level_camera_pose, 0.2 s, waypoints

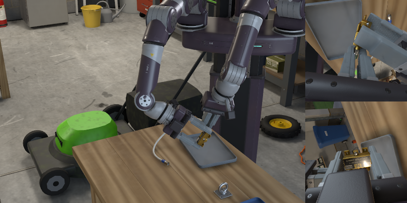R 149 713 1201, 83 53 -18, -54 84 -4, 54. L 166 693 1247, -31 92 24, -95 -30 -7, 12. Camera 818, -1 43 90, 100 2 0
R537678550583553482446584496054 L541673562469592524405470493012

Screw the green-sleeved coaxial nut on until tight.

R537678550583553483445584496044 L541673562469592524405470492000
